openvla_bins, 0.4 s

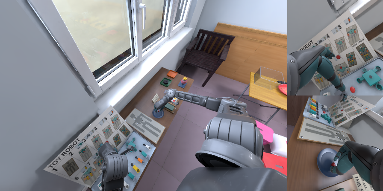R 138 141 879, 0 60 80, -93 29 -22, 12, tips 15 28 124, 15 66 125, 6 43 74, -10 40 66. L -178 322 550, 0 60 80, 82 46 -34, 96, tips 15 12 123, 21 -106 124, 4 -106 125, -13 -107 122. Base. Camera 812, 0 -60 -80

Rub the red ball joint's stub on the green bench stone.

128 129 129 128 128 128 32 128 128 128 128 128 128 128 128 128 128 128 128 128 128 128 128 128 128 255 128 128 128 128 128 128 128 128 128 128 128 128 128 128 128
